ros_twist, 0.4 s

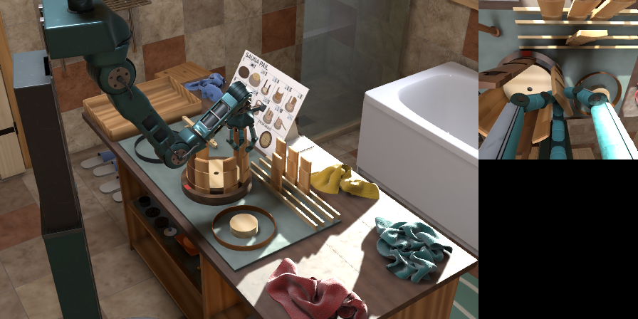R 484 159 1040, 4 -4 -100, -24 -97 3, 9, tips 0 -10 149, 16 9 153, -8 5 150. Base. Camera -20 -1516 2184, 23 79 -56, 96 -29 -1

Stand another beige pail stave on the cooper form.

twist: {linear: {x: -0.010, y: 0.014, z: -0.012}, angular: {x: -0.07, y: -0.01, z: -0.02}}
gripper: {position: 0.000}
thumb: {thumb_x: 0.000, thumb_y: 0.000, thumb_z: 0.000}
index: {index_x: 0.000, index_y: 0.000, index_z: 0.000}
middle: {middle_x: 0.000, middle_y: 0.000, middle_z: 0.000}
cmd_vel: {linear: {x: 0.000, y: 0.000}, angular: {z: 0.000}}
